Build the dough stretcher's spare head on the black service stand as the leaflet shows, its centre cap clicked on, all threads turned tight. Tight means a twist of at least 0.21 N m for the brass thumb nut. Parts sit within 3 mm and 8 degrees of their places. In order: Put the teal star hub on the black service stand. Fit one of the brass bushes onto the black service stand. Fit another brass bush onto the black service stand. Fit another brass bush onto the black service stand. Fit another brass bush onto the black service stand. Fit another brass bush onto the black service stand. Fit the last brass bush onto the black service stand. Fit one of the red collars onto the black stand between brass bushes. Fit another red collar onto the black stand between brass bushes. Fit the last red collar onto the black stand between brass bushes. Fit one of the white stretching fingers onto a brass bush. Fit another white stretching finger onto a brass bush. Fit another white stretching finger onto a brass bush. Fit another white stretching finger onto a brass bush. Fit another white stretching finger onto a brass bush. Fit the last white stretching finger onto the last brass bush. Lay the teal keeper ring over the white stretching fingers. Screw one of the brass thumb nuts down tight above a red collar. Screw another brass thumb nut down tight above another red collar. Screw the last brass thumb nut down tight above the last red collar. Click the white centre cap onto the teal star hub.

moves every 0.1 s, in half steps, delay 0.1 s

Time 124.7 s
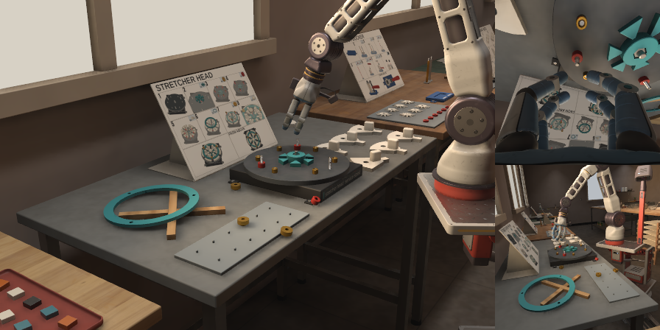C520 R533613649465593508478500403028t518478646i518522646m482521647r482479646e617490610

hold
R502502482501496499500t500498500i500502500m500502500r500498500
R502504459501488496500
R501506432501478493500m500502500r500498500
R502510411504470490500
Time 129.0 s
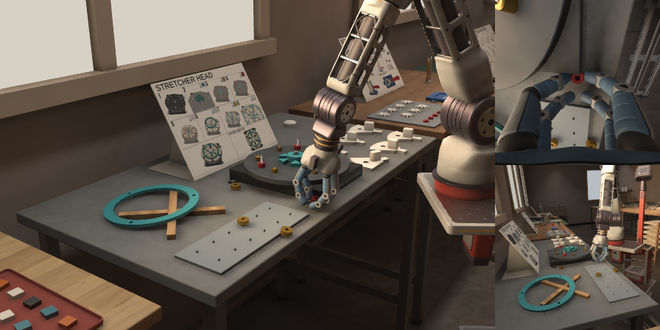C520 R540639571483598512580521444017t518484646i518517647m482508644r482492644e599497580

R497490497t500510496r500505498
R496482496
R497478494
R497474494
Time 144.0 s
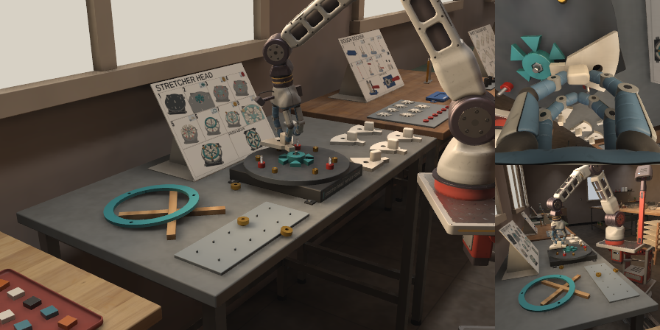C520 R531616640515598508460499591027t518480647i518523647m482506642r482494642e595499611

R499508501503502503500i500476491r500506497
R500510503503502503500
R501510501i500474490m500493497r500507497
R500512500
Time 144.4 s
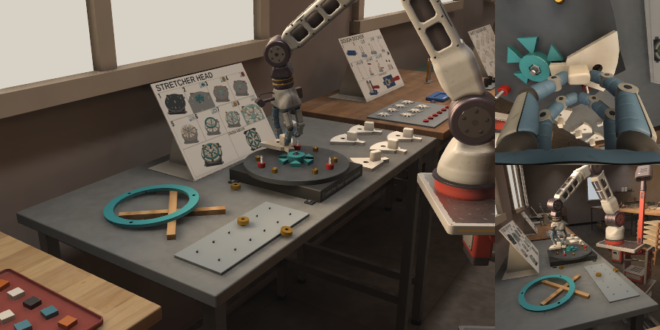C520 R530618641514599509461497592028t518481646i518524647m482506642r482494642e595499611

R499510499
R500510500
R500508500
R500508500
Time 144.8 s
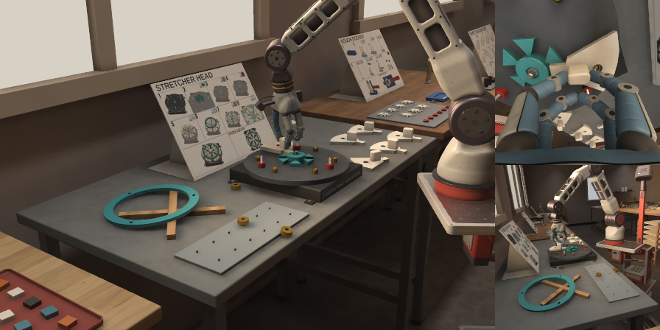C520 R530620641514599510460497592028t518481646i518524647m482506642r482494642e594500611

R500508500
R500506500
R500504500
hold
R500500500
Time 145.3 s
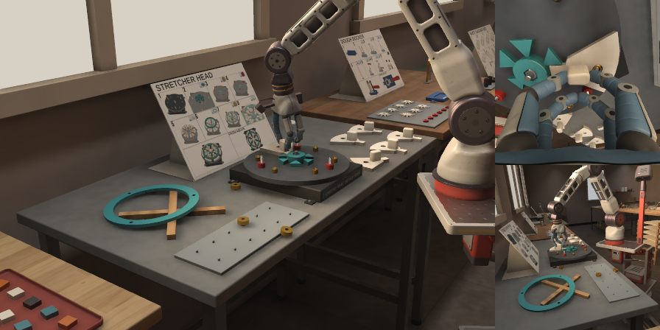C520 R530621641514599510460497592029t518479647i518524648m482506643r482493643e593500612

hold
R500500500
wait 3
Rt500514495i500477491m500494497r500506497
Rt500506498i500489497m500497499r500503499
Rt500499500i500500501m500500501r500499500
Ri500501500m500501500
hold
Rt500499500i500500499m500501500r500499500
Rt500498500i500501500m500502500r500498500
Rt500494500i500505500m500508501r500493501
Rt500494500i500507500m500516503r500485503
Rt500497500i500504499m500516503r500485503
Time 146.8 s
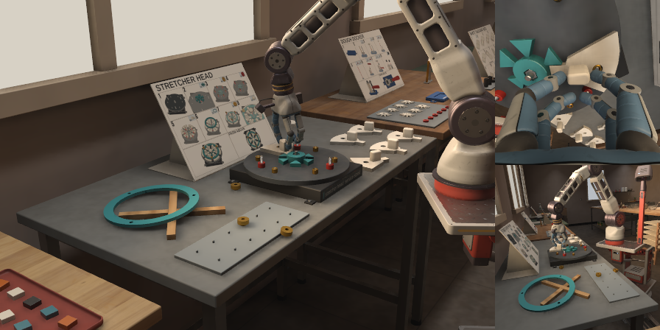C520 R530621641514599510460497592038t518474647i518528647m482512643r482488643e593500612

Ri500500499m500512502r500489502
Ri500498499m500506501r500494501
Ri500497500m500503501
R501488501m500502501r500498501
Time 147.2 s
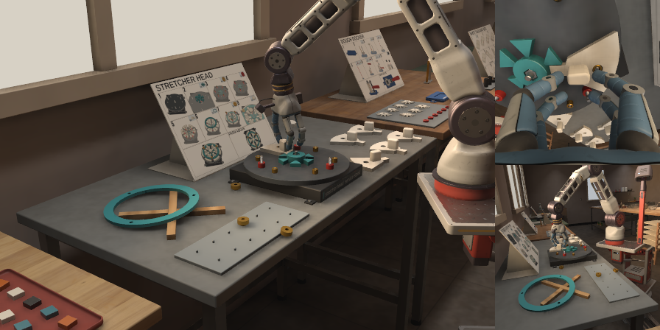C520 R530621641514599510460497592041t518472647i518529646m482526646r482474646e593500612

R503472503
R518462519500498500500
R539464540500494500500r500499500
R560474561500490500500t500499500i500501500m500502500r500498500
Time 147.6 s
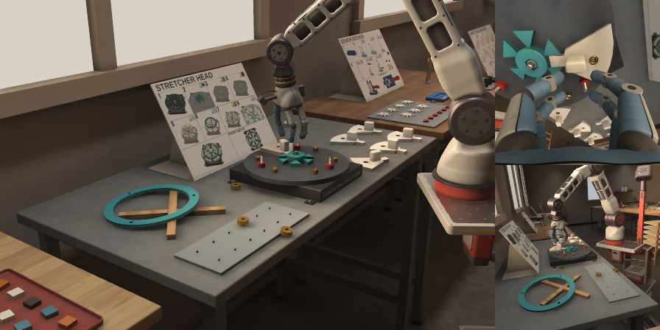C520 R533615644514599510459496591040t518472647i518528647m482527647r482473647e597498611

R571490573500486497500
R577502579500482497500
R576506580499480499500
R576508580499478499500
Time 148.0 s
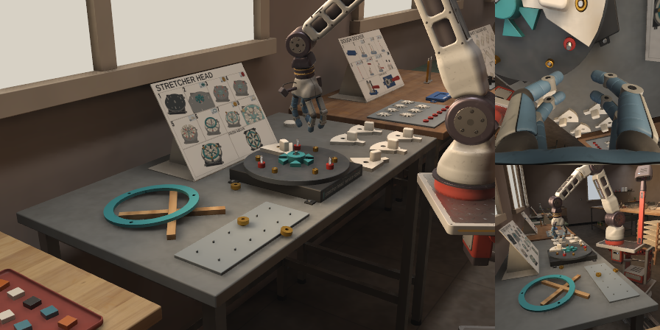C520 R550613662513599510447498585041t518471647i518529647m482529647r482471647e608494617

R577508579501476499500
R577508579501476499500
R577508579500478497500
R577508579500478497500
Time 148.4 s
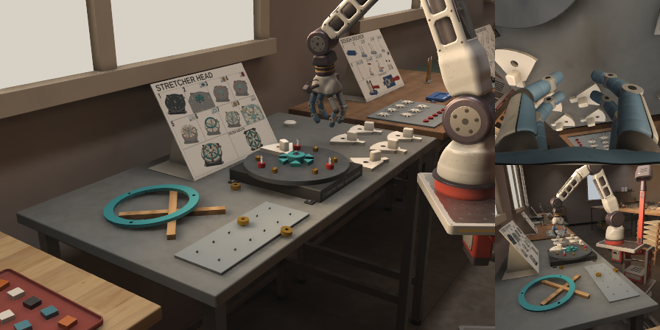C520 R567615680512599512433499574041t518471647i518529647m482529647r482471647e615494623

R577508579501478499500
R571510576501482499500
R564510568503484497500
R555510556503488497500
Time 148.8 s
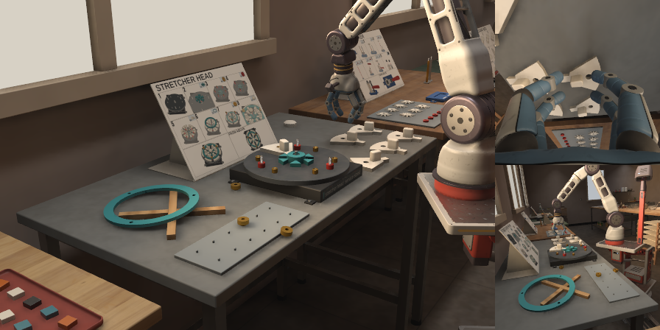C520 R581617695511599513424500565041t518471647i518529647m482529647r482471647e619494628

R543512544501492499500
R529516530500494500500
R515518516
R506512506
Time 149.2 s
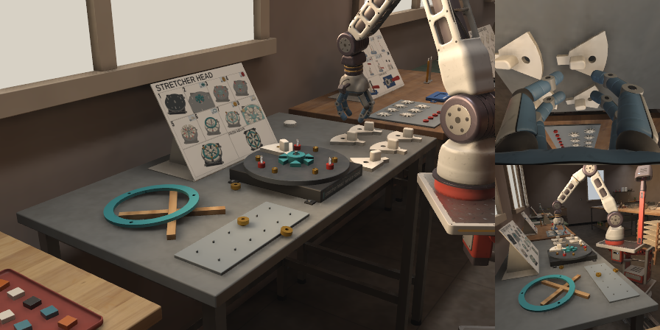C520 R589621704510599514420500560041t518471647i518529647m482529647r482471647e621496634

R503506503501500499500
hold
hold
R499512499
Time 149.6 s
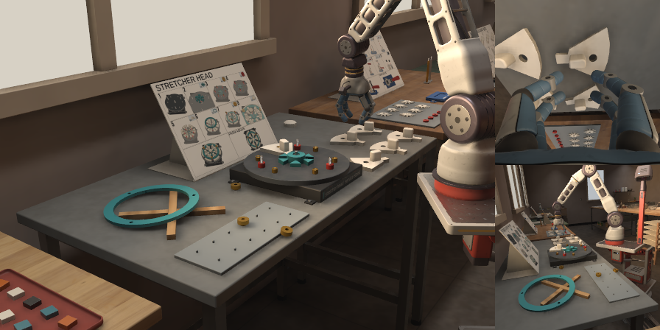C520 R590621704511598514420500560041t518471647i518529647m482529647r482471647e621496635

R496526499
R497534500
R500536500
R500534500
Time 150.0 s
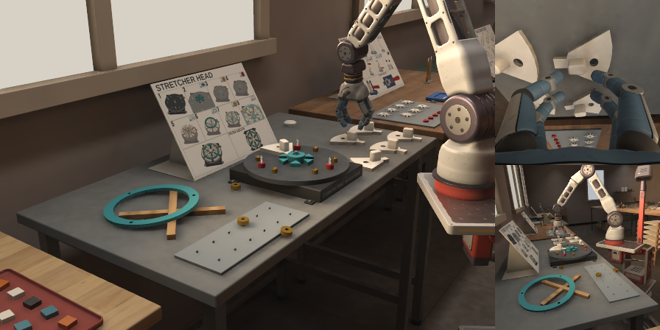C520 R589628704511598514420500560041t518471647i518529647m482529647r482471647e618499638

R500530500500498500500
R500522500
R500516500
hold
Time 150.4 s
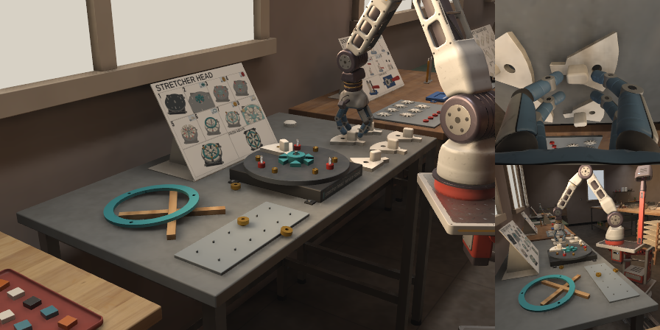C520 R589633704511598514419500559041t518471647i518529647m482529647r482471647e616501641

hold
R500500500t500503500i500498500m500498500r500502500
Rt500506500i500495500m500495500r500506500
Rt500509500i500491500m500491500r500509500
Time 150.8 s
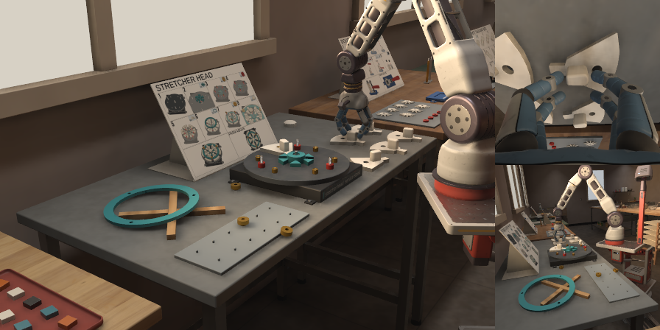C520 R589634704511598514419500559037t518474647i518527647m482527647r482473647e616501641

Rt500506500i500490500m500489500r500511500
Rt500501500i500499500m500495500r500506500
Rt500500499i500501499m500495500r500505500
Rt500511496i500486495m500489496r500511496
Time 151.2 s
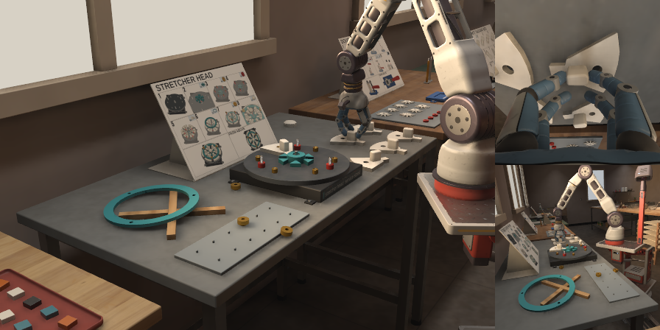C520 R589634704510598514419500559032t518477647i518524647m482518647r482482647e616501641

Rt500520493i500473490m500478490r500522490
Rt500526489i500465484m500472485r500527485
R500494500t500524489m500481489r500519489
R500488500t500523490i500467485m500484492r500516492
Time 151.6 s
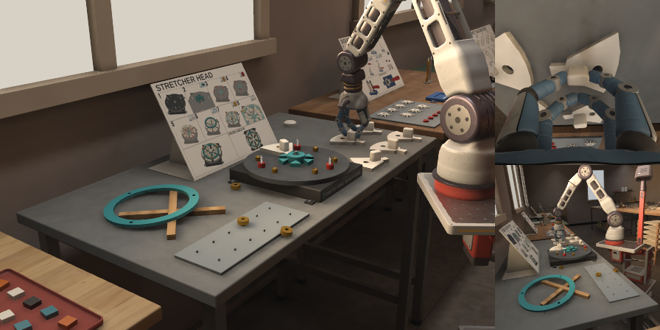C520 R589633704511598514419500559027t518480646i518522646m482505641r482495642e616501641

R500482500t500522491i500468486m500486493r500514493
R500478500i500468487
R500474500t500521491i500469487m500487493r500513493
R500476500t500520492i500470488m500488494
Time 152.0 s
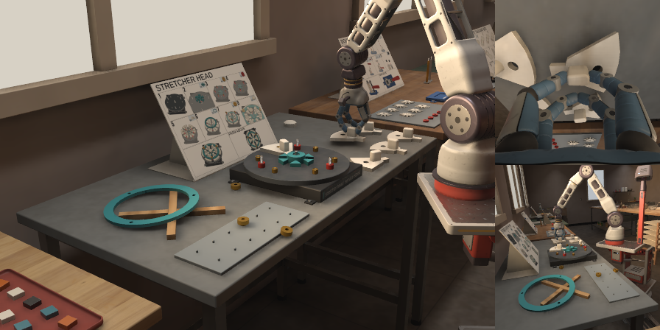C520 R589629704511598514419500559027t518480646i518523647m482506642r482495642e618499639

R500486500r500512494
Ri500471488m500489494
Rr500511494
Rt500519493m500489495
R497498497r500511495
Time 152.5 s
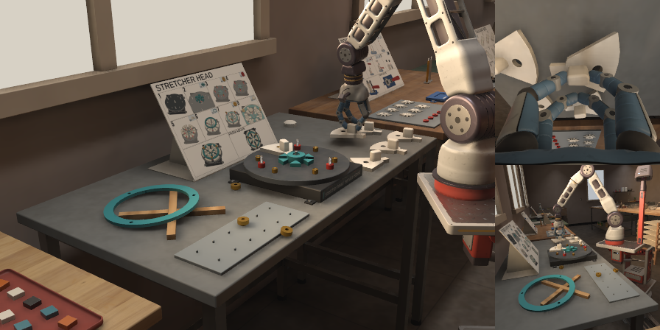C520 R589627704511598514419500559027t518480646i518523647m482506642r482495642e619498638

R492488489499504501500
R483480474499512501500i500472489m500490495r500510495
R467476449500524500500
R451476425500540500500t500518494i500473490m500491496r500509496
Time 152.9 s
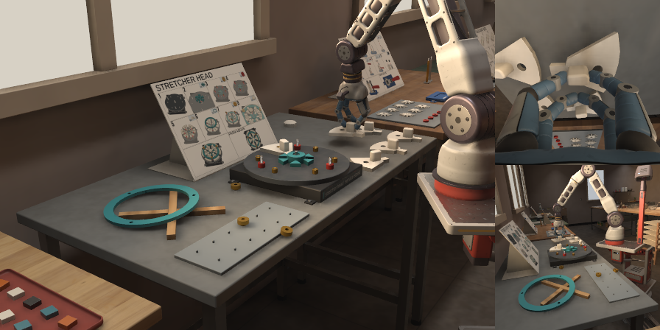C520 R587624700511599513424500564027t518480647i518523647m482506642r482494642e618496633

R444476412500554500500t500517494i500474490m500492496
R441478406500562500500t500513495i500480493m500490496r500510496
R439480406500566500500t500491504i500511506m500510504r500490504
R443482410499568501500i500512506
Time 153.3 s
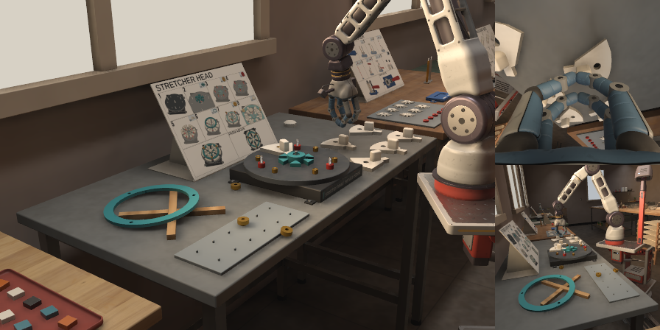C520 R575619680516598509456499590000t518492643i518504641m482506643r482494643e615494623

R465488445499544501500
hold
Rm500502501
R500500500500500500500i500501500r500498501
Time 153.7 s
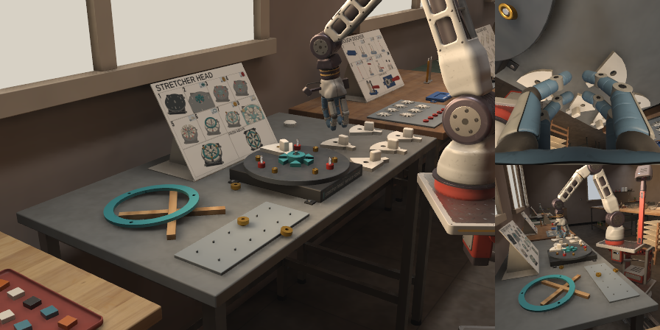C520 R569617670518598505480498598016t518484647i518516647m482515646r482485646e614494621

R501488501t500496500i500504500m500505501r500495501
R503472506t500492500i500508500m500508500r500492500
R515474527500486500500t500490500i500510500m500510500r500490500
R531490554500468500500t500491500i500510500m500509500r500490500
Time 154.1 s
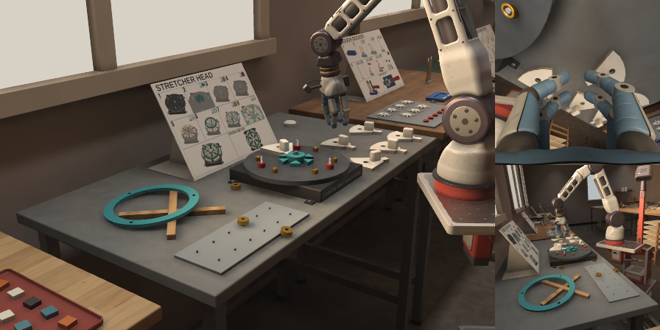C520 R569614671518598505480498598024t518480647i518519647m482520647r482481647e615493620

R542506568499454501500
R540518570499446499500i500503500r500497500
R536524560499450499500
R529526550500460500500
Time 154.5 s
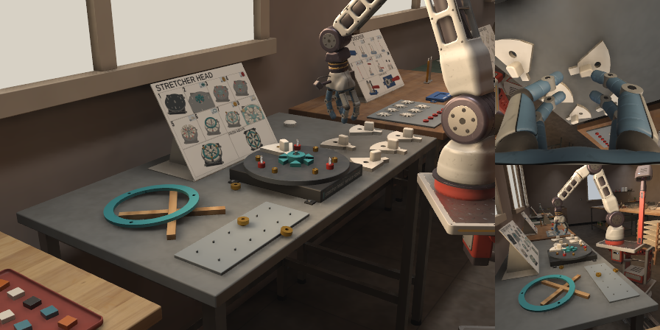C520 R577615686515598509447500585042t518471647i518529647m482528647r482471647e618494626

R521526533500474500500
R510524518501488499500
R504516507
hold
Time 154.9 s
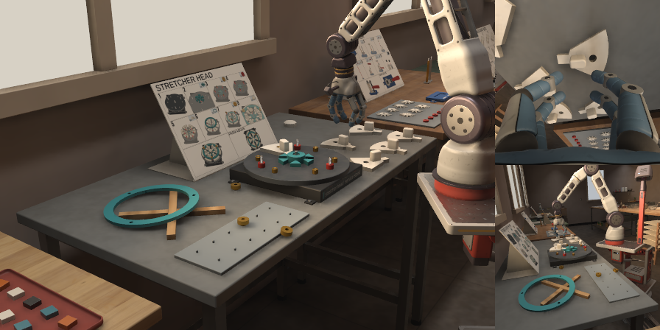C520 R581621692513598511434500575042t518471647i518529647m482528647r482471647e617495630

hold
R499512501500498500500
R497526500
R499536499
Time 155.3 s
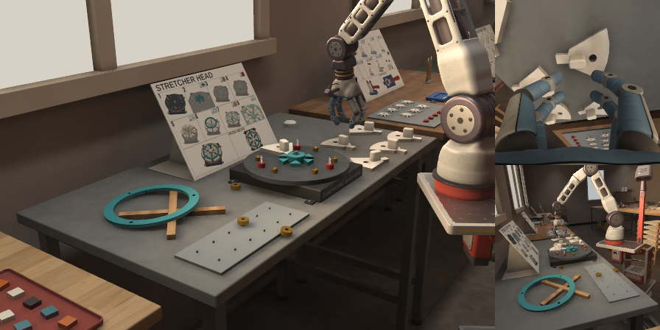C520 R581623692513598512433500574042t518471647i518529647m482528647r482471647e616496631

R500538500501500501500
R500536500
R500528500
R500522500
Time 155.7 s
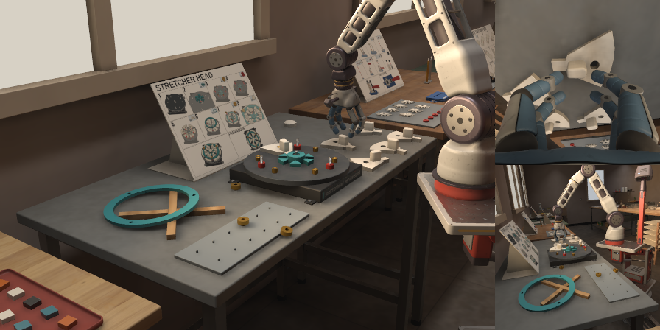C520 R581630692513598512433500574042t518471647i518529647m482528647r482471647e614498634

R500516500
R500508500
hold
R500500500t500502500i500498500m500498500r500502500
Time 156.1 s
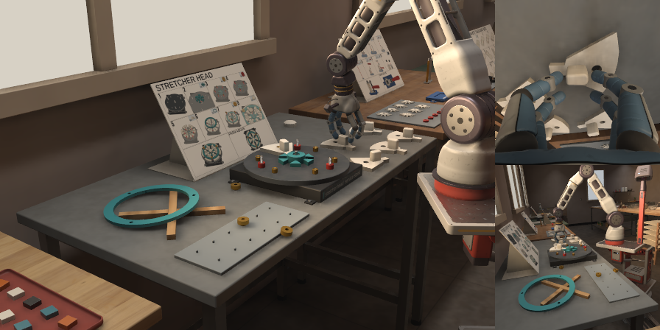C520 R581633692513598512433499574042t518471647i518529647m482528647r482471647e612500636

Rt500506500i500494500m500494500r500506500
Rt500509500i500491500m500491500r500509500
Rt500510500i500489500
Rt500501500i500498500m500494500r500506500
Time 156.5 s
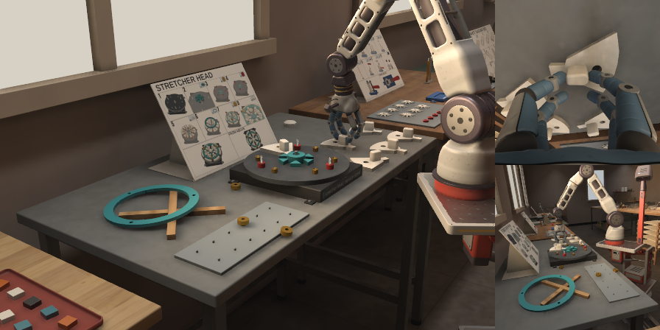C520 R581634692513598512433499574030t518478647i518523648m482521647r482479647e612500636

Rt500503499i500496499m500498499r500502499
Rt500511496i500484494m500487495r500513495
Rt500520492i500473488m500477489r500523489
Rt500525489i500465483m500472486r500528486
